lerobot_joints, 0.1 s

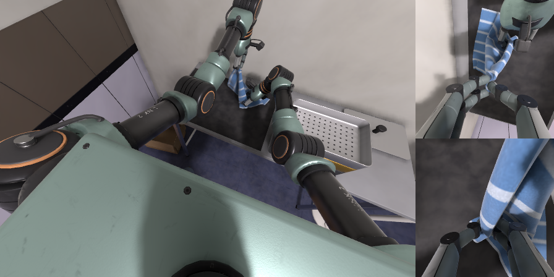R joints 53 -17 38 14 -79 16, 671 37 843, 12 45 -89, 99 -10 8, 0, tips 0 -6 146, 12 3 146, -12 5 147. L joints 64 -13 52 -8 -101 5, 720 113 1008, 25 -1 -97, -97 7 -25, 0, tips 0 13 143, 12 0 145, -12 4 144. Torso joints 685. Base. Camera 114 24 1426, 42 17 -89, 37 -93 0
{"right_j1.pos": 53.0, "right_j2.pos": -16.8, "right_j3.pos": 37.5, "right_j4.pos": 14.4, "right_j5.pos": -79.0, "right_j6.pos": 16.0, "right_grip.pos": 0, "right_thumb_x.pos": 0.0, "right_thumb_y.pos": -6.0, "right_thumb_z.pos": 145.5, "right_index_x.pos": 11.5, "right_index_y.pos": 3.4, "right_index_z.pos": 145.8, "right_middle_x.pos": -11.5, "right_middle_y.pos": 4.6, "right_middle_z.pos": 147.3, "left_j1.pos": 64.1, "left_j2.pos": -13.0, "left_j3.pos": 51.5, "left_j4.pos": -7.8, "left_j5.pos": -101.4, "left_j6.pos": 4.6, "left_grip.pos": 0, "left_thumb_x.pos": 0.0, "left_thumb_y.pos": 12.7, "left_thumb_z.pos": 143.1, "left_index_x.pos": 11.5, "left_index_y.pos": 0.5, "left_index_z.pos": 145.3, "left_middle_x.pos": -11.5, "left_middle_y.pos": 3.8, "left_middle_z.pos": 144.0, "t1.pos": 685.1, "forward.pos": 0.0, "left.pos": 0.0, "turn_left.pos": 0.0}

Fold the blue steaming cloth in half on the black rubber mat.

{"right_j1.pos": 53.0, "right_j2.pos": -16.8, "right_j3.pos": 37.5, "right_j4.pos": 14.4, "right_j5.pos": -78.9, "right_j6.pos": 16.0, "right_grip.pos": 0, "right_thumb_x.pos": 0.0, "right_thumb_y.pos": 22.3, "right_thumb_z.pos": 127.4, "right_index_x.pos": 11.5, "right_index_y.pos": -16.9, "right_index_z.pos": 134.2, "right_middle_x.pos": -11.5, "right_middle_y.pos": -19.6, "right_middle_z.pos": 133.7, "left_j1.pos": 64.2, "left_j2.pos": -13.0, "left_j3.pos": 51.5, "left_j4.pos": -7.8, "left_j5.pos": -101.4, "left_j6.pos": 4.6, "left_grip.pos": 0, "left_thumb_x.pos": 0.0, "left_thumb_y.pos": -8.6, "left_thumb_z.pos": 131.3, "left_index_x.pos": 11.5, "left_index_y.pos": 18.9, "left_index_z.pos": 134.3, "left_middle_x.pos": -11.5, "left_middle_y.pos": 19.1, "left_middle_z.pos": 134.6, "t1.pos": 685.1, "forward.pos": 0.0, "left.pos": 0.0, "turn_left.pos": 0.0}
